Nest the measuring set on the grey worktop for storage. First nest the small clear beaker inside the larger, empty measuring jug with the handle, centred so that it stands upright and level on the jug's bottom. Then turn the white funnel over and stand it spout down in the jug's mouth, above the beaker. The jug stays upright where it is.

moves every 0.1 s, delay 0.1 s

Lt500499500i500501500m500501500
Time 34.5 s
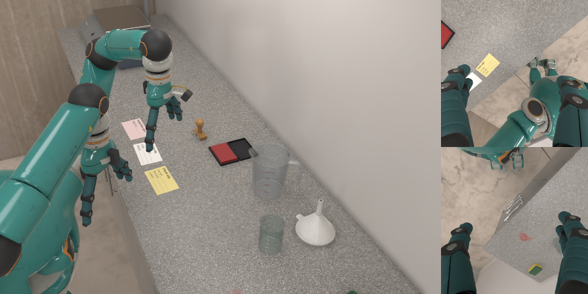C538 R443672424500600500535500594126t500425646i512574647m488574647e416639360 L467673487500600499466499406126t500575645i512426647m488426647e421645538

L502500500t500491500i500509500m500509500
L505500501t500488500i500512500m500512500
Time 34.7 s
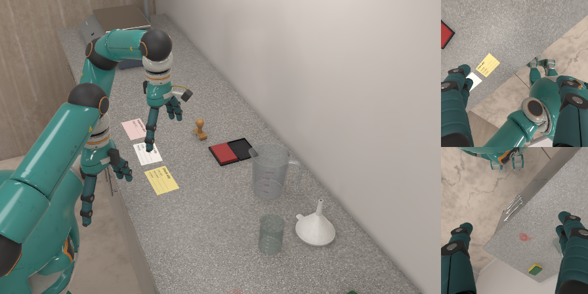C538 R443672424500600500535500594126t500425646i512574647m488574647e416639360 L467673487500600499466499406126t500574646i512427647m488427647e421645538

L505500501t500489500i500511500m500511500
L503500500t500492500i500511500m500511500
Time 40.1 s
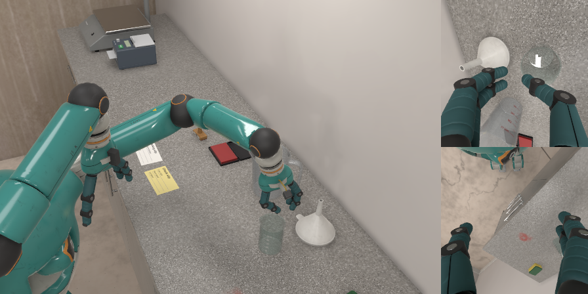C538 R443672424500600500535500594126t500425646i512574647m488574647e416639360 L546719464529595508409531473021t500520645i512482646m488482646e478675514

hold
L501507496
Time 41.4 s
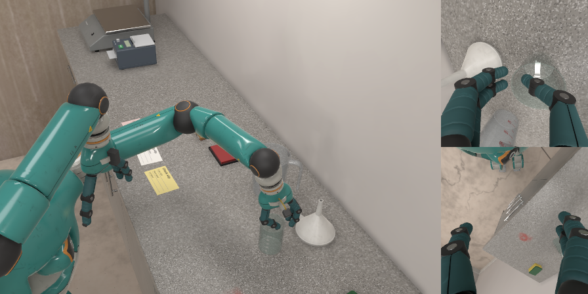C538 R443672424500600500535500594126t500425646i512574647m488574647e416639360 L547731461529595508409531473018t500518645i512483647m488483647e480680513

Lt500496500i500505500m500505500
Lt500496500i500505500m500505500
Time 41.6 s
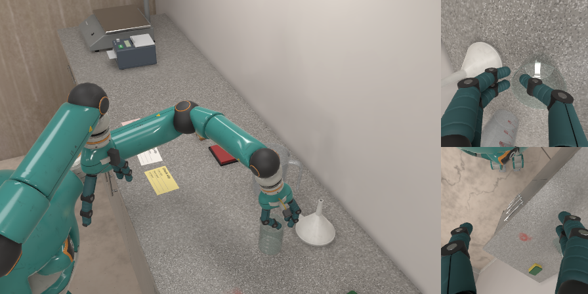C538 R443672424500600500535500594126t500425646i512574647m488574647e416639360 L547731461529595508409531473013t500516645i512486646m488486646e480680513

Lt500496500i500505500m500505500
Lt500496500i500505500m500505500
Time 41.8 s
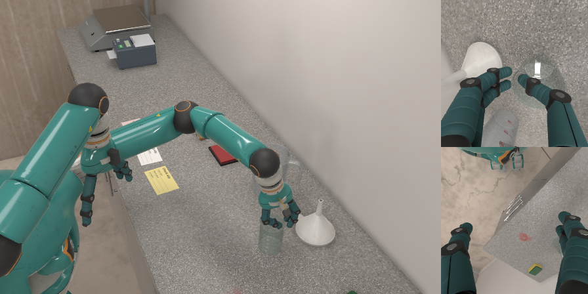C538 R443672424500600500535500594126t500425646i512574647m488574647e416639360 L547731461529595508409531473007t500513645i512489647m488489647e480680513

Lt500496500i500505500m500505500
Lt500496500i500505500m500505500
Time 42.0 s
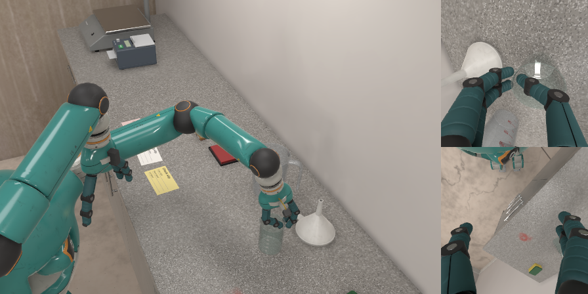C538 R443672424500600500535500594126t500425646i512574647m488574647e416639360 L547731461529595508409531473002t500511645i512492647m488492647e480680513

Lt500497499i500503499m500503499
Lt500487493i500510494m500511494
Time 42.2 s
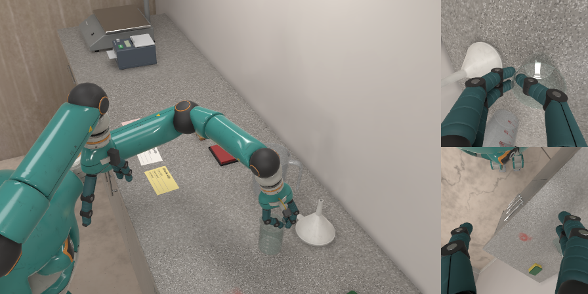C538 R443672424500600500535500594126t500425646i512574647m488574647e416639360 L547731461530595508409531473000t500510646i512494647m488493647e480680513

Lt500478487i500517490m500518490
Lt500476485i500518490m500520489
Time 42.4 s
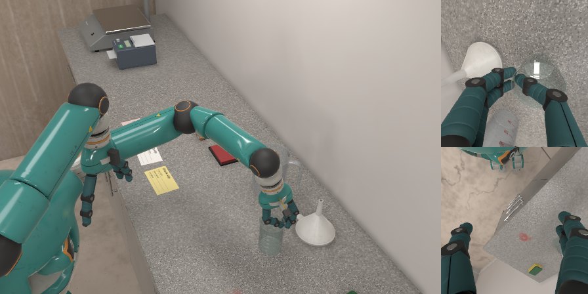C538 R443672424500600500535500594126t500425646i512574647m488574647e416639360 L547731461529595508409531473000t500509645i512495646m488494646e480680513

Li500518490
L500498500
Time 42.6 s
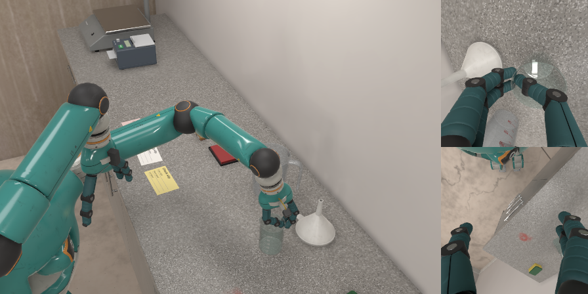C538 R443672424500600500535500594126t500425646i512574647m488574647e416639360 L547731461529595508409530473000t500508644i512495646m488494646e480680513

L500490501t500478487e498493499
L500480503
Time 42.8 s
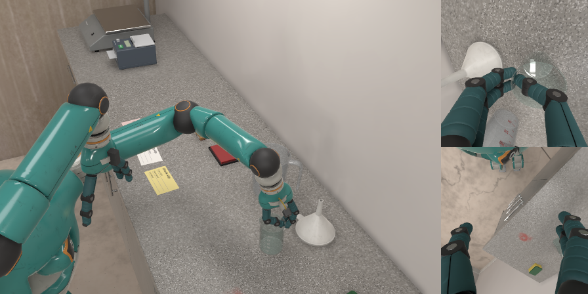C538 R443672424500600500535500594126t500425646i512574647m488574647e416639360 L547731461529595508409530473000t500508644i512495646m488494646e480680513

L500470513
L500462523
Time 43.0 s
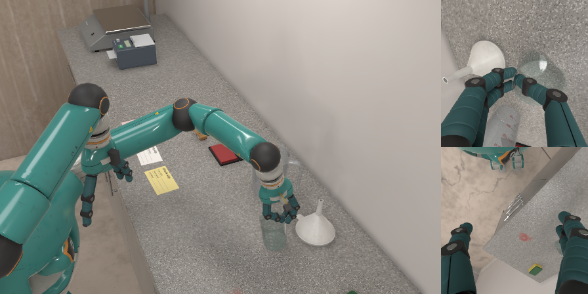C538 R443672424500600500535500594126t500425646i512574647m488574647e416640360 L547725462529595508409531473000t500508644i512495645m488495646e479678513

L499459531
L499457534
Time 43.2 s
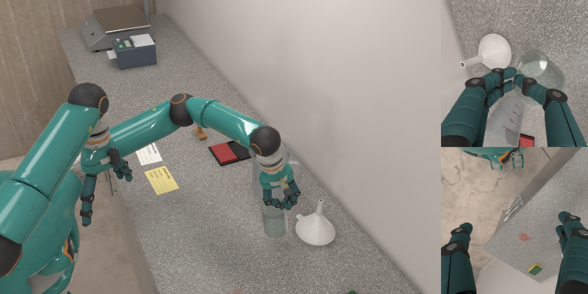C538 R443672424500600500535500594126t500425646i512574647m488574647e416639360 L547717468530595508409531473000t500508644i512495645m488495646e477675515

L500457535
L500457536
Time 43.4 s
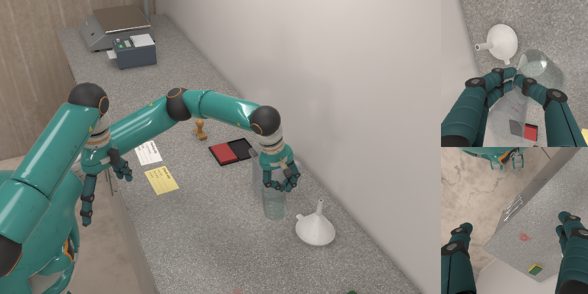C538 R443672424500600500535500594126t500425646i512574647m488574647e416639360 L547707476530595508409531473000t500508644i512495645m488495646e475673518

L499459538
L499463540
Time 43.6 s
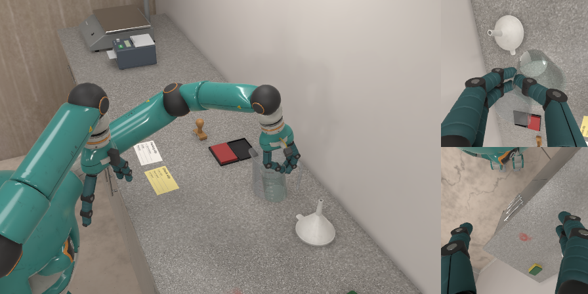C538 R443672424500600500535500594126t500425646i512574647m488574647e416639360 L547698484530595508409531473000t500508644i512495645m488495646e473670520

L500472545500500500500
L500483550e489494514
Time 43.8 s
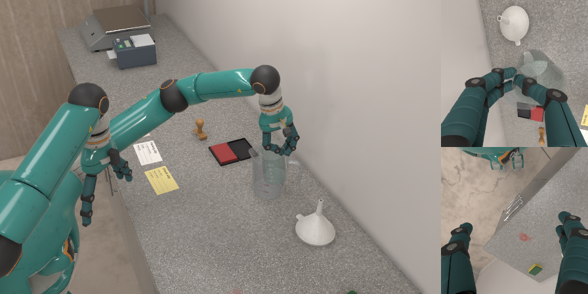C538 R443672424500600500535500594126t500425646i512574647m488574647e416639360 L547690493530595508409531473000t500508644i512495645m488495646e471668522

L500493553
L499500549
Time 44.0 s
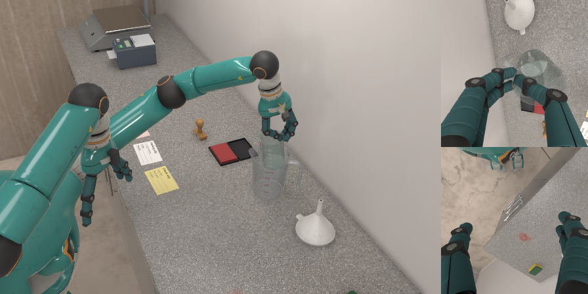C538 R443672424500600500535500594126t500425646i512574647m488574647e416639360 L547687505530595508409531473000t500508644i512495645m488495646e468667525

L500503538
L500501525500500500500
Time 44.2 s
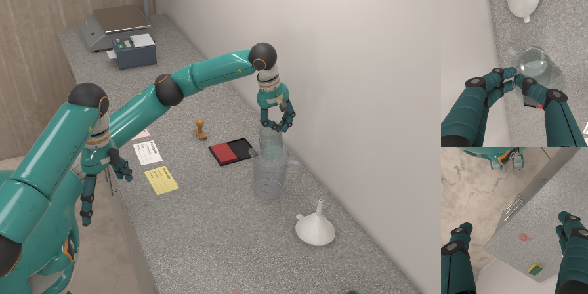C538 R443672424500600500535500594126t500425646i512574647m488574647e416639360 L547687515529595508409531473000t500508644i512495645m488495646e466667529

L500500512
hold
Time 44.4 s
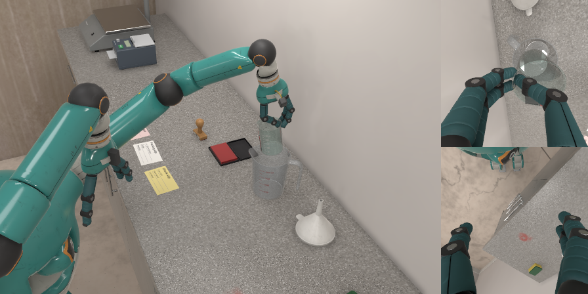C538 R443672424500600500535500594126t500425646i512574647m488574647e416639360 L547688520529595508409530473000t500508644i512495645m488495646e465668530

hold
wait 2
L501511499501502499500
